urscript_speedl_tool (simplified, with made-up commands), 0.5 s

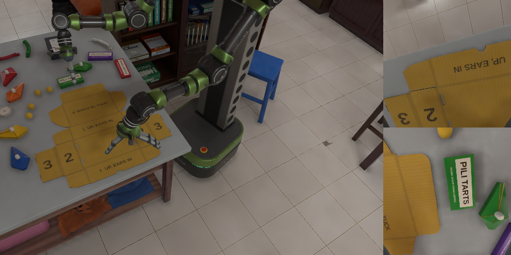R -505 1038 1158, -11 99 -4, -47 -2 88, 126, tips 0 -103 127, 12 102 129, -12 102 129. L -141 1043 713, 12 98 -16, -98 10 -17, 126, tips 0 102 127, 12 -101 129, -12 -101 129. Base. Camera 1886, 7 77 63, 100 -9 0

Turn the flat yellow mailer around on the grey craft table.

right: speedl(in_tool([-0.023, -0.241, -0.009, -0.04, 0.05, 0.19]), a=5)
right: rq_move(0)
right: set_thumb([0.000, 0.000, 0.000])
right: set_index([0.000, 0.000, 0.000])
right: set_middle([0.000, 0.000, 0.000])
left: speedl(in_tool([-0.007, -0.051, 0.133, 0.16, 0.00, 0.03]), a=5)
left: rq_move(0)
left: set_thumb([0.000, 0.000, 0.000])
left: set_index([0.000, 0.000, 0.000])
left: set_middle([0.000, 0.000, 0.000])
set_base([0.000, 0.000, 0.000])
